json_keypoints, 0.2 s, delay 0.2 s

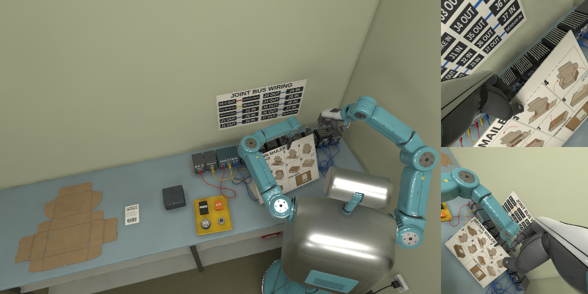R 364 106 597, 0 0 -100, 67 75 0, 14, tips 15 26 124, 15 67 126, 7 43 74. L 527 235 251, -30 -18 -94, -82 -46 35, 0, tips 16 -39 124, 17 -50 125, 6 -45 63. Base. Camera -516 299 1492, 60 19 -78, 25 -97 -5
{"right": {"points": [363.9, 105.8, 717.0, 352.4, 93.6, 597.0, 375.2, 119.1, 597.1], "thumb": [15.0, 26.1, 124.0], "index": [14.8, 67.3, 125.6], "middle": [6.5, 43.3, 74.4]}, "left": {"points": [562.7, 255.9, 363.3, 518.4, 230.0, 254.3, 534.7, 239.2, 247.4], "thumb": [15.9, -38.8, 123.7], "index": [16.9, -50.3, 124.6], "middle": [6.3, -44.8, 63.0]}, "base": [0.0, 0.0, 0.000]}

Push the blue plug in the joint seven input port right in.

{"right": {"points": [364.2, 106.1, 717.0, 352.6, 93.8, 597.0, 375.7, 119.6, 597.1], "thumb": [15.0, 26.0, 123.7], "index": [14.7, 67.0, 125.5], "middle": [6.1, 43.5, 73.7]}, "left": {"points": [562.5, 256.6, 361.5, 518.1, 231.0, 252.5, 534.5, 240.2, 245.5], "thumb": [18.9, -67.7, 109.7], "index": [22.9, -22.6, 108.8], "middle": [6.3, -44.9, 62.9]}, "base": [-0.1, 0.0, 0.000]}
